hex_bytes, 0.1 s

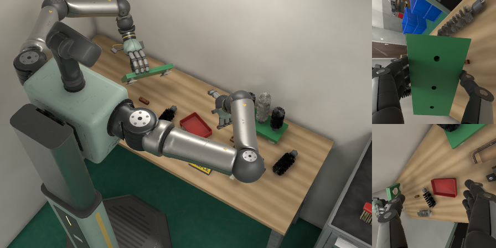R 88 1502 1152, -24 82 52, 38 58 -72, 124, tips 0 -72 145, 23 70 147, 0 70 146, -23 70 146. L -245 1527 1379, 25 57 -78, -35 81 47, 97, tips 0 61 145, 23 -54 147, 0 -54 147, -23 -54 147. Base. Camera 1696, -2 81 58, 100 3 0

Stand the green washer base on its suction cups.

88890E7D972886B7680388008008008008008008008008008008008008068827E86E780A88B57D8008008008007F08028007F18028007F2803800800800
